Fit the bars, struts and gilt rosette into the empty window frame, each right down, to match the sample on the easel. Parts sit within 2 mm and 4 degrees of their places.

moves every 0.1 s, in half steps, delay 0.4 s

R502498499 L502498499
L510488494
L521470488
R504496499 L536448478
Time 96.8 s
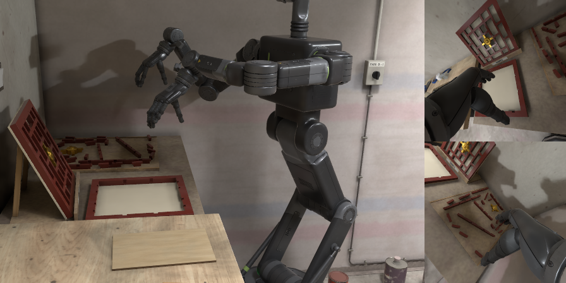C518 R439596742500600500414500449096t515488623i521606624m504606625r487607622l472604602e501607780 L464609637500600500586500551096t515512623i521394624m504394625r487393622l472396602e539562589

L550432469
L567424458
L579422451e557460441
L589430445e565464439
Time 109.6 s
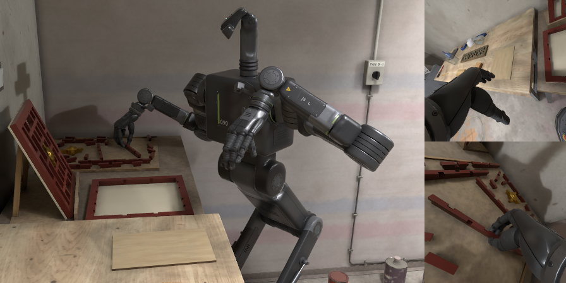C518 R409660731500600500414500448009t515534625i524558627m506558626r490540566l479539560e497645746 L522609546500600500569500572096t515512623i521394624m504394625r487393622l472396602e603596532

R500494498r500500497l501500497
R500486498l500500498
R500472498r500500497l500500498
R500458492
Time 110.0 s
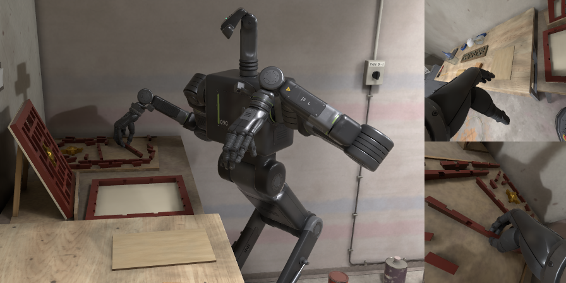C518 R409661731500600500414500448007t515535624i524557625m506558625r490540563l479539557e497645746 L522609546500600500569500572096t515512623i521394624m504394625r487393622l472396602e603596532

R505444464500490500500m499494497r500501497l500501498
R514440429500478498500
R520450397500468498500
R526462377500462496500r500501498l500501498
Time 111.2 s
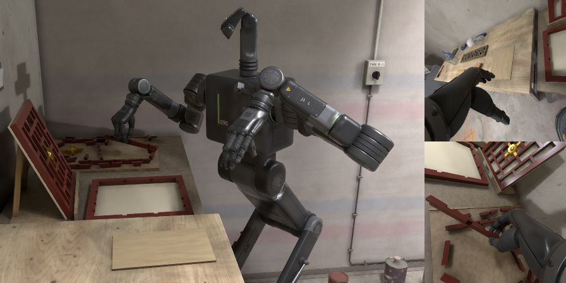C518 R418644691502600502445503417007t515535624i524557625m506558625r490542556l478541551e480639751 L522609546500600500569500572096t515512623i521394624m504394625r487393622l472396602e603596532

R527504369500458498500
R526506375498462498500
R521506399498470498500
R516506427498478500500
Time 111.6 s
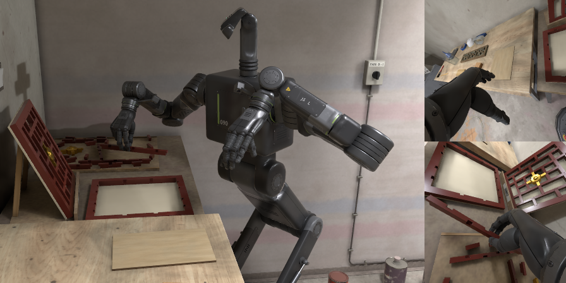C518 R425644665503600504471505404007t515535624i524557625m506558625r490543556l478541551e460631749 L522609546500600500569500572096t515512623i521394624m504394625r487393622l472396602e603596532

R508504452498486500500
R507504460498488500500e456334453
R505504460498488500500e464336435
R506506456498488500500e469374425
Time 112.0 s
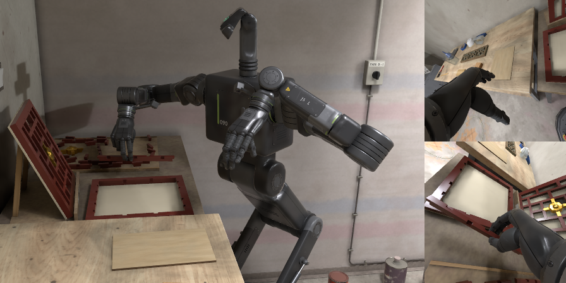C518 R430645644503600506495507400007t515535624i524557625m506558625r490543556l478541551e435609743 L522609546500600500569500572096t515512623i521394624m504394625r487393622l472396602e603596532

R508508446498486500500
R513518425498478498500
R517530419500474498500
R514540439498480498500
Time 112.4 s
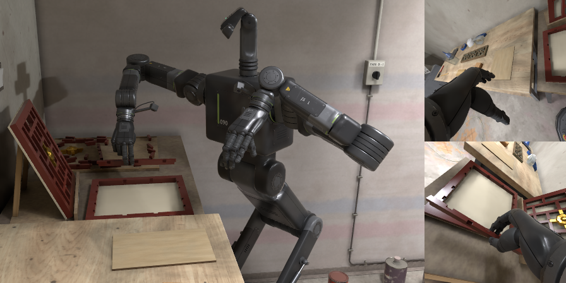C518 R432646637503600507504507400007t515535624i524557625m506558625r490543556l478541551e426578734 L522609546500600500569500572096t515512623i521394624m504394625r487393622l472396602e603596532

R507536470i498492497
R502520492
hold
hold
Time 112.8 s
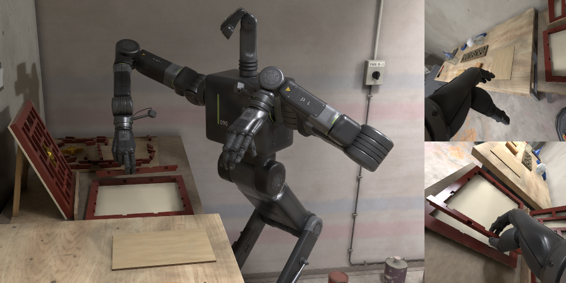C518 R434651624503600508518508402007t515535624i524557625m506558625r490543556l478541551e419563712 L522609546500600500569500572096t515512623i521394624m504394625r487393622l472396602e603596532

hold
hold
hold
hold
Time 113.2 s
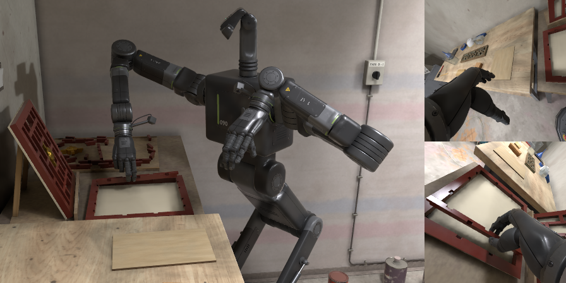C518 R435654621503600507519506402007t515535624i524557625m506558625r490543556l478541551e416563705 L522609546500600500569500572096t515512623i521394624m504394625r487393622l472396602e603596532

R498500502
hold
hold
hold
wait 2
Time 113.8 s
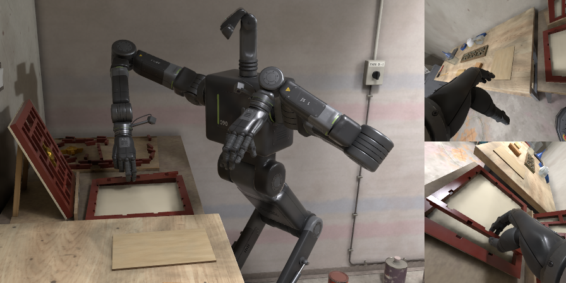C518 R435654621503600507519506402007t515535624i524557625m506558625r490543556l478541551e416563706 L522609546500600500569500572096t515512623i521394624m504394625r487393622l472396602e603596532

hold
R504496504502502502500
R506496506504504504500
R506506504504504504500
R504518502
R502520502
R498514500
R494510500
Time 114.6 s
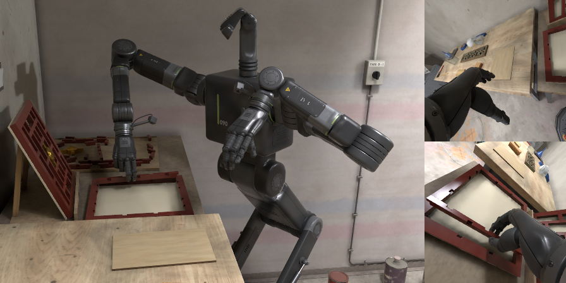C518 R435654622502600508518507402007t515535624i524557625m506558625r490543556l478541551e417561705 L522609546500600500569500572096t515512623i521394624m504394625r487393622l472396602e603596532

R494508500500500502500
R496506500500500504500
R500504498498500506500
R502502494
